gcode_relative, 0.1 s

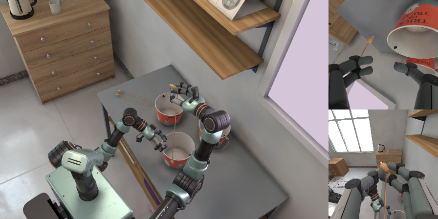R 520 75 675, 7 98 -18, 100 -7 0, 0, tips 0 -6 144, 12 17 148, -12 -1 142. L 521 103 248, 40 -69 -61, 65 68 -35, 38, tips 0 29 130, 12 -27 131, -12 -27 131. Base. Camera -88 -508 1576, 44 46 -77, 75 -66 4

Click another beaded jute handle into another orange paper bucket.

T1 G91 G1 X0.3 Y0.8 Z4.3
T2 G91 G1 X-3.9 Y9.8 Z6.4 A-1.8 B-1.1 C0.1 S38.1
